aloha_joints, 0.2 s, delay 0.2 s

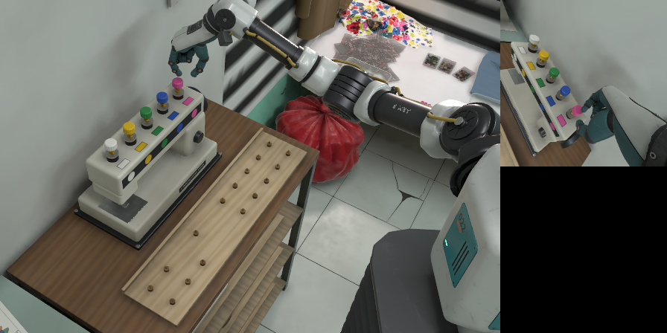R joints 41 51 68 51 -80 -15, 525 -600 291, -1 0 -100, 100 -3 -1, 6, tips 16 36 121, 16 70 124, 6 44 69, -10 40 61, -21 40 55. Torso joints 390. Base. Camera 437 498 1207, -5 -66 -75, -100 -1 7
[0.718, 0.890, 1.192, 0.883, -1.388, -0.269, 0.07, 0.016, 0.036, 0.121, 0.016, 0.070, 0.124, 0.006, 0.044, 0.069, -0.010, 0.040, 0.061, -0.021, 0.040, 0.055, 0.390, 0.000, 0.000, 0.000]

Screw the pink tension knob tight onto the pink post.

[0.841, 0.832, 1.048, 0.807, -1.389, -0.357, 0.22, 0.015, 0.022, 0.124, 0.015, 0.072, 0.125, 0.006, 0.044, 0.074, -0.011, 0.041, 0.065, -0.021, 0.039, 0.059, 0.390, 0.000, 0.000, 0.000]
